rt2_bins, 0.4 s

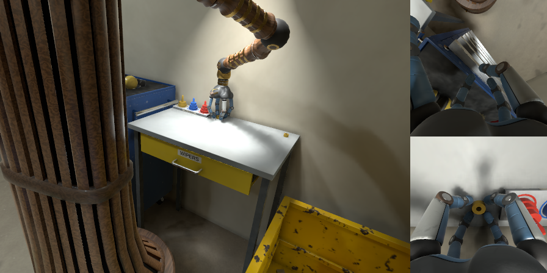R 694 -278 879, -1 0 -100, 86 50 -1, 44, tips 0 -31 179, 30 0 179, 0 32 179, -32 0 179. L 398 338 1033, 0 0 -100, -99 14 0, 20, tips 0 14 179, 140 0 161, 0 -26 179, -45 0 179. Base. Camera -623 -560 1342, 88 24 -41, 30 -95 8

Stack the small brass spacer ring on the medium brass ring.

0 128 128 128 128 128 128 215 128 132 128 124 128 128 128 124 128 133 128 128 128 128 128 128 128 128 229 128 128 128 128 128 128 128 128 128 128 128 128 128 128 128
